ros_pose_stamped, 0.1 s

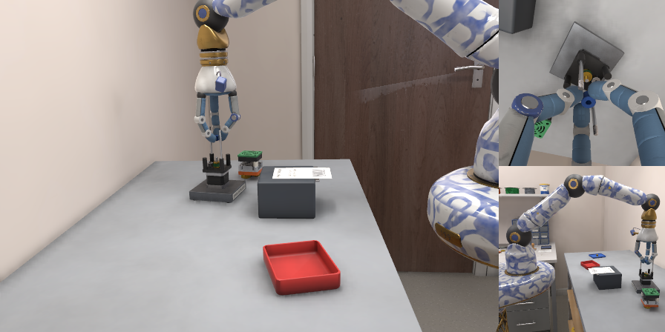R 527 -339 141, 0 1 -100, 84 -55 0, 10, tips 0 -7 146, 14 8 147, -14 8 147. Base. Camera 699 593 322, -24 -94 -26, -97 26 -4
pose: {position: {x: 0.5272, y: -0.3394, z: 0.1410}, orientation: {x: -0.880, y: -0.475, z: -0.002, w: 0.003}}
gripper: {position: 0.0103}
thumb: {thumb_x: 0.0000, thumb_y: -0.0074, thumb_z: 0.1458}
index: {index_x: 0.0142, index_y: 0.0078, index_z: 0.1467}
middle: {middle_x: -0.0139, middle_y: 0.0076, middle_z: 0.1468}
base: {forward: 0.0000, left: 0.0000, turn_left: 0.000}

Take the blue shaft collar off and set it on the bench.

pose: {position: {x: 0.5291, y: -0.3382, z: 0.1718}, orientation: {x: -0.880, y: -0.475, z: -0.002, w: 0.004}}
gripper: {position: 0.0072}
thumb: {thumb_x: 0.0000, thumb_y: -0.0068, thumb_z: 0.1456}
index: {index_x: 0.0118, index_y: 0.0073, index_z: 0.1458}
middle: {middle_x: -0.0116, middle_y: 0.0069, middle_z: 0.1460}
